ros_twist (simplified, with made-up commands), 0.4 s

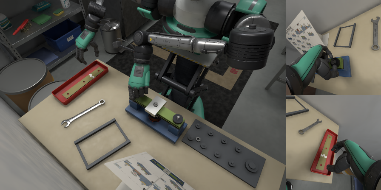R 402 -339 953, -1 1 -100, 98 -20 -1, 54, tips 15 12 125, 24 81 125, 7 81 125, -10 40 66, -22 39 60. L 443 -22 954, 0 -1 -100, -91 -41 1, 16, tips 17 -25 107, 17 -69 108, 7 -44 74, -10 -40 66, -22 -39 60. Base. Camera 772 282 1542, -46 -38 -80, -60 80 -3

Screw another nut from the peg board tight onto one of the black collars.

right_twist: {linear: {x: 0.000, y: 0.000, z: 0.000}, angular: {x: 0.00, y: 0.00, z: 0.00}}
right_gripper: {position: 0.054}
right_thumb: {thumb_x: 0.000, thumb_y: 0.000, thumb_z: 0.000}
right_index: {index_x: 0.000, index_y: 0.000, index_z: 0.000}
right_middle: {middle_x: 0.000, middle_y: 0.000, middle_z: 0.000}
right_ring: {ring_x: 0.000, ring_y: 0.000, ring_z: 0.000}
right_little: {little_x: 0.000, little_y: 0.000, little_z: 0.000}
left_twist: {linear: {x: -0.007, y: -0.002, z: 0.000}, angular: {x: 0.01, y: -0.01, z: 1.87}}
left_gripper: {position: 0.016}
left_thumb: {thumb_x: 0.000, thumb_y: 0.000, thumb_z: 0.000}
left_index: {index_x: 0.000, index_y: 0.000, index_z: 0.000}
left_middle: {middle_x: 0.000, middle_y: 0.000, middle_z: 0.000}
left_ring: {ring_x: 0.000, ring_y: 0.000, ring_z: 0.000}
left_little: {little_x: 0.000, little_y: 0.000, little_z: 0.000}
cmd_vel: {linear: {x: 0.000, y: 0.000}, angular: {z: 0.000}}
